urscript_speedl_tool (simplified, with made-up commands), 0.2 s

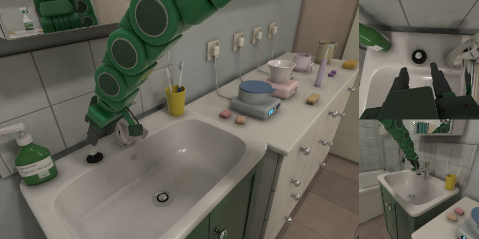R -224 331 499, -48 84 27, 49 0 87, 45. Camera 1273, -2 51 86, 100 4 0

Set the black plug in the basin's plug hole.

speedl(in_tool([0.001, -0.001, 0.050, 0.00, 0.00, 0.00]), a=5)
rq_move(133)
